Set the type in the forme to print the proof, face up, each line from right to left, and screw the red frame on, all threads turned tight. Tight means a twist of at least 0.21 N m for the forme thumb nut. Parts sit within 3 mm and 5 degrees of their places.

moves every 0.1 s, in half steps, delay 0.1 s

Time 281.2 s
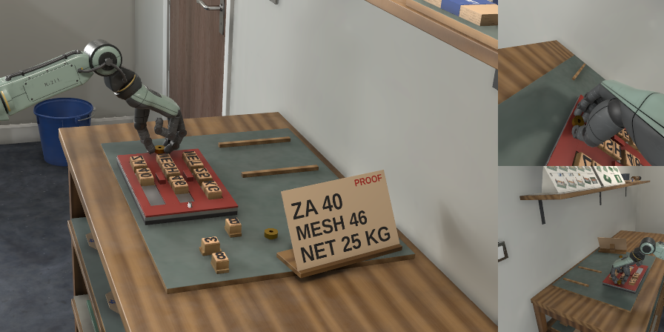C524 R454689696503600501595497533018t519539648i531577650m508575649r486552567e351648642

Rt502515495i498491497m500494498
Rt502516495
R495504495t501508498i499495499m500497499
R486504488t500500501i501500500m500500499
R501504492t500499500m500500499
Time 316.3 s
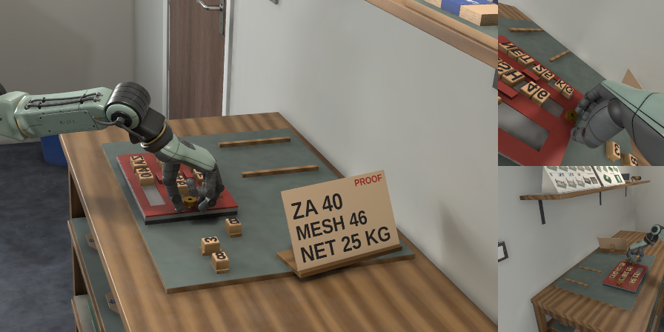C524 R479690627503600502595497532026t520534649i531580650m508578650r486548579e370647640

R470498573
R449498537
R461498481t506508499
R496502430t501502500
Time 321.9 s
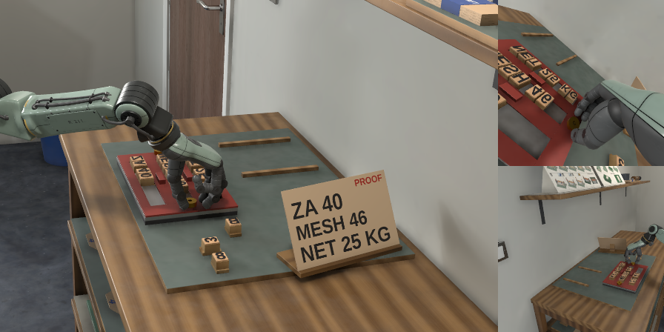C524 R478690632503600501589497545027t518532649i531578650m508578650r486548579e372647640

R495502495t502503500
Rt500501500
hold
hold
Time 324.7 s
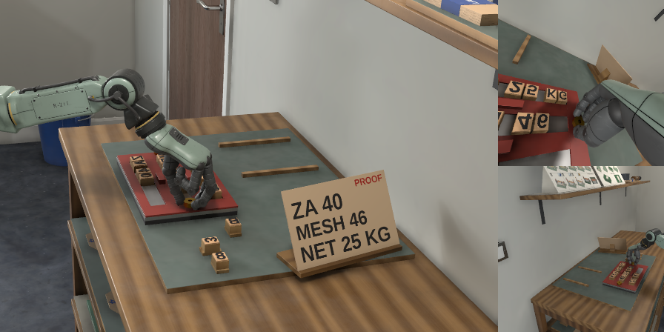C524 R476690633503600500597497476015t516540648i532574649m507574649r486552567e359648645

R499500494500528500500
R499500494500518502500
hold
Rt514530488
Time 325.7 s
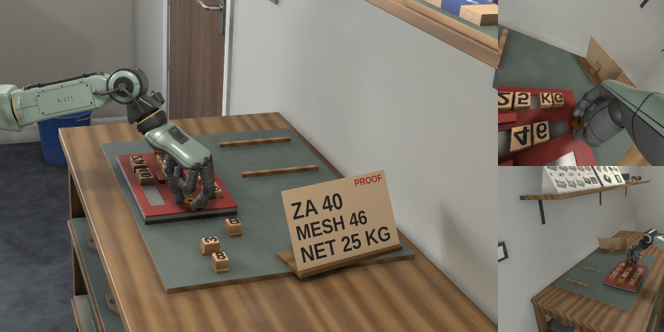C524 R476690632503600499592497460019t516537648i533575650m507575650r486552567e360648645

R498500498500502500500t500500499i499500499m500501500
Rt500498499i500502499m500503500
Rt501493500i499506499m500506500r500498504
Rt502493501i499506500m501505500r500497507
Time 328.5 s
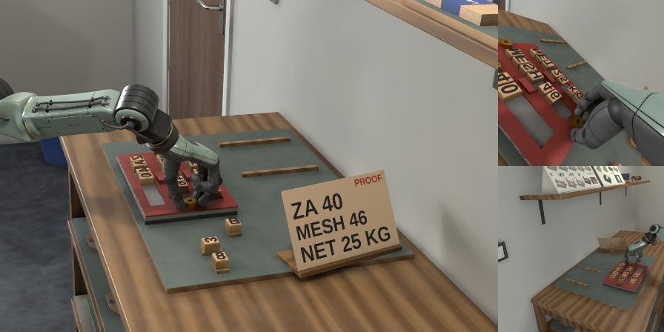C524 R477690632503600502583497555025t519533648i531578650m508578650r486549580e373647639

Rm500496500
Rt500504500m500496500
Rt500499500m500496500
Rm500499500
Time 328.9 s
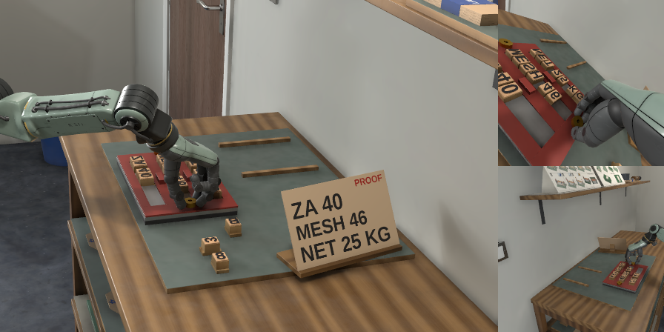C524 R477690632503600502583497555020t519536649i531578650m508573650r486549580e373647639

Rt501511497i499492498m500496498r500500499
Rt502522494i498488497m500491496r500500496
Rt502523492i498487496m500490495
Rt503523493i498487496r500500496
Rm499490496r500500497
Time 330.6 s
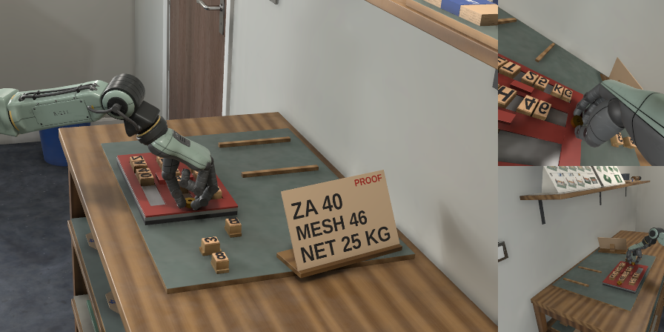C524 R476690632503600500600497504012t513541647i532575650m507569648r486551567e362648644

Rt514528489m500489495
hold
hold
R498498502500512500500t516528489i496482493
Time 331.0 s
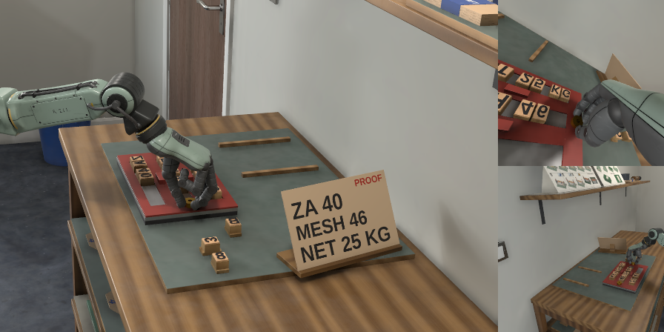C524 R476690632503600500600497498012t513541647i532575650m507569648r486551567e361648644

R498498502500522500500
R498498502498526500500
R498498502498528500500t518529488i495482493
R498498502500530500500
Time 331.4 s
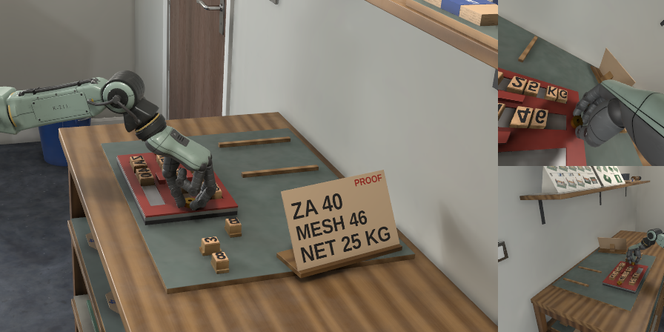C524 R476690632503600499599497483011t512542647i533574650m507569648r486551567e360648645

R499498504500530500500
R499498508500528500500t519528489i496480493m500493497
R501496510500524500500t519527489i496478492m500502501
R503496510500516500500
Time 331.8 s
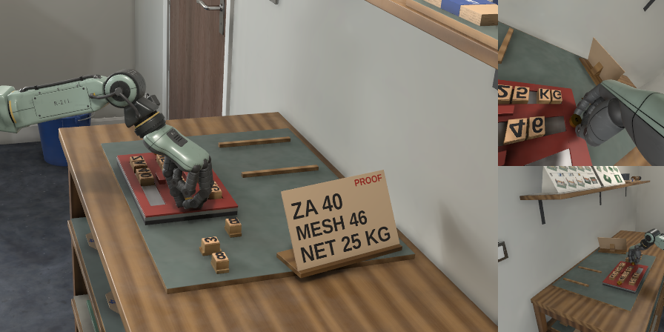C524 R476691631503600499593497463005t513544646i531577650m507561645r486551567e359648645

Rt509525490i498482494m500498499
R503496510t510528490i498479494m500494498
hold
R503498510t511524491i497481494
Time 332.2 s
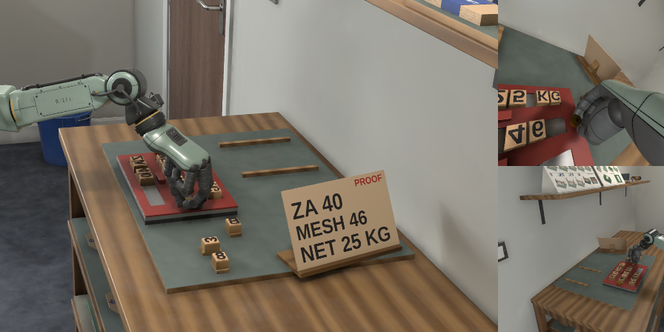C524 R475690631503600498591496459002t511548645i532576651m507561645r486551567e360648645

R503502510t511506498i497491496m500507502r500499503
R503504510t506479504i500510499m501526504r500498506
Rt504468505i500517500m501532505r500496509
Rt504463504i500524500m500532503r500497508
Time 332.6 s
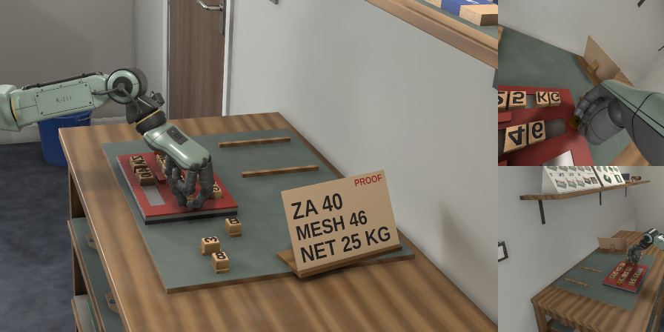C524 R476690631503600498591496459017t510543646i531580650m508576649r486550571e360648645

R501502504t508470500i499518499m500519500r500500507
R498500500t508479499i499509499r500501504
R498498498t507488499
R500494500t501499500
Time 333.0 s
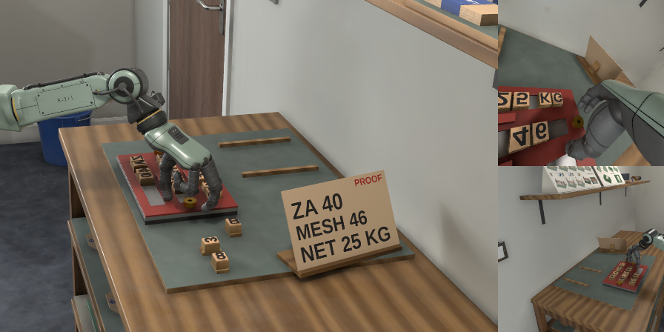C524 R476690632503600499591497459076t520506648i531601650m508601650r486548580e360648645

R500484500t499505500
R500470500t498506501
R492452497500494502500
R481432497500488502500
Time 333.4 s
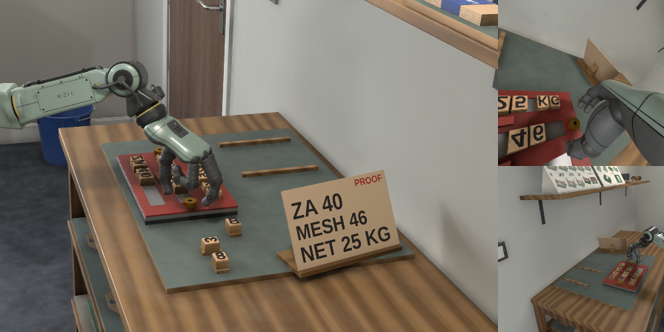C524 R476685632503600499591497460073t520510648i531602650m508602650r486548580e361648645

R467412495500482502500
R456400492500476502500
R456402492500474502500
R462414491500476502500
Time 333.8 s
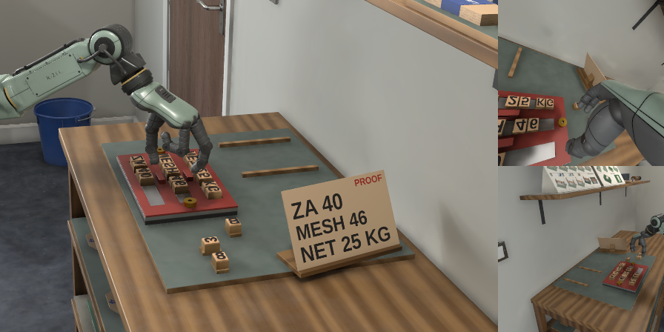C524 R468666631503600499596497474072t520510649i531602650m508602650r486548580e360648645

R471434492500482502500
R477454495500486502500
R486476498500490502500
R494494499
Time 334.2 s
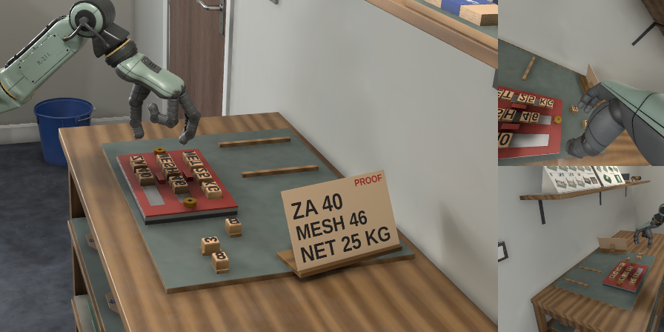C524 R462653630503600499599497487072t520511649i531602650m508602650r486548580e363648644

R498502498
R500502500502500502500
R500502500
hold
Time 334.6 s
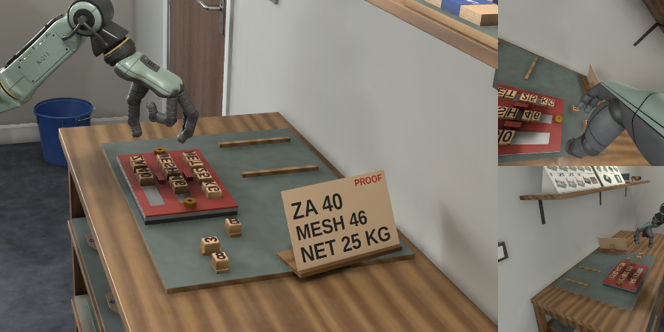C524 R461653629502600500599498488072t520511649i531602650m508602650r486548580e363648644

hold
hold
hold
hold
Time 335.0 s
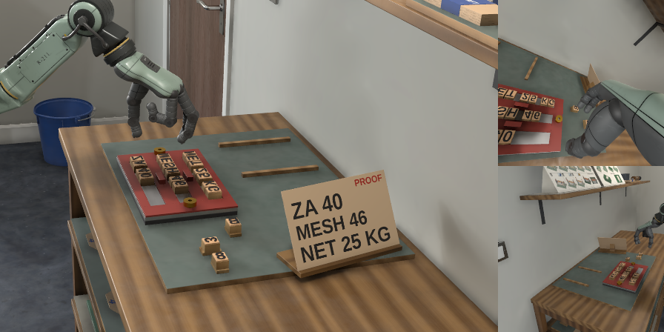C524 R461653629501600500599499488072t520511649i531602650m508602650r486548580e363648644

hold
hold
hold
hold
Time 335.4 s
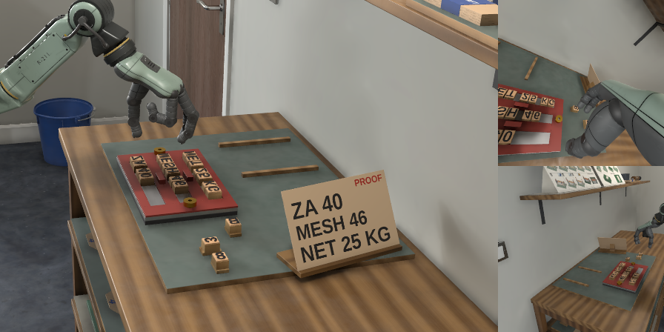C524 R461653629501600500599499488072t520511649i531602650m508602650r486548580e363648644

done
